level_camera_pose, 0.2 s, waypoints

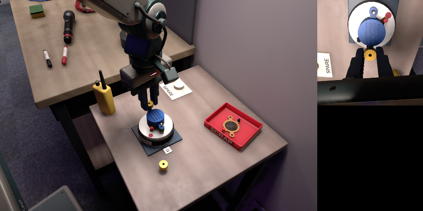R -34 411 401, 0 100 1, -78 1 -63, 19. Base. Camera 511, -2 73 69, 100 2 0
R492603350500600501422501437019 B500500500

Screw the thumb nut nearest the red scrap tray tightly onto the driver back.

R492603350500600500402500481000
